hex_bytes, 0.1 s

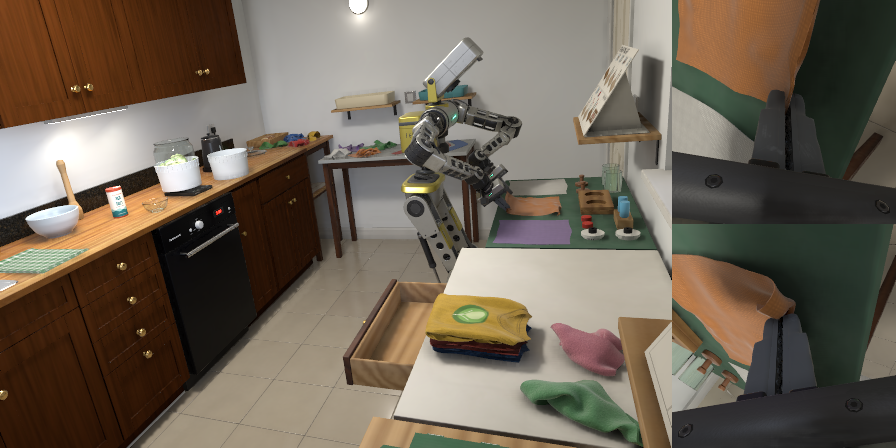R 605 667 1975, 64 76 15, -76 58 29, 2. L 677 666 2161, 54 76 -36, -72 64 28, 2. Base. Camera 1501, -4 31 95, 99 14 0

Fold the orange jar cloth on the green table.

8008247FF800800800FFF8038257EF800800800FFF800800800
